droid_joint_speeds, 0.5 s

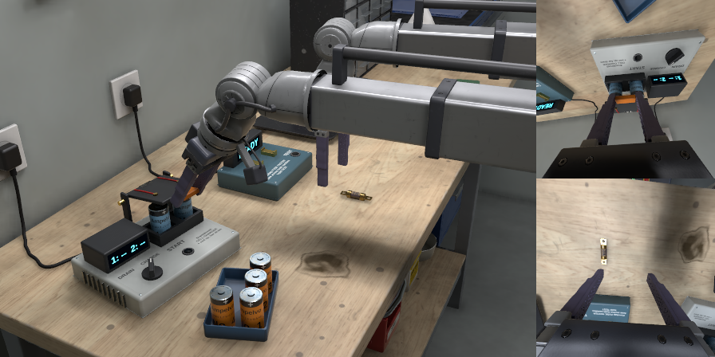R joints -10 109 122 0 -90 10, 672 -64 87, 0 0 -100, 0 100 0, 80. L joints 3 110 125 8 -57 -15, 815 182 127, 55 -9 -83, 17 99 0, 36. Torso joints 736. Camera 286 840 597, 44 -76 -47, -87 -49 -3

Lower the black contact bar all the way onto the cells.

[0.00, 0.000, 0.000, 0.00, 0.00, 0.00, 0.00, 0.00, 0.006, 0.006, -0.01, -0.06, 0.01, 0.63, 0.000]
